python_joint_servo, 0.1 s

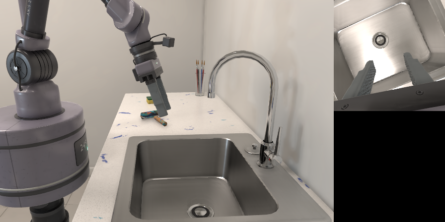R joints 23 13 120 -3 33 -24, 452 -169 1114, 32 -9 -94, -20 -98 3, 55. Torso joints 220. Camera 421 -885 1331, 5 95 -30, 100 -6 -1
arm.servo_j([0.405, 0.222, 2.095, -0.059, 0.568, -0.427])
arm.gripper.move(0.055)
torso.move(0.220)

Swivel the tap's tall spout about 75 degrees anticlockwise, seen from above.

arm.servo_j([0.268, 0.223, 2.097, -0.126, 0.471, -0.151])
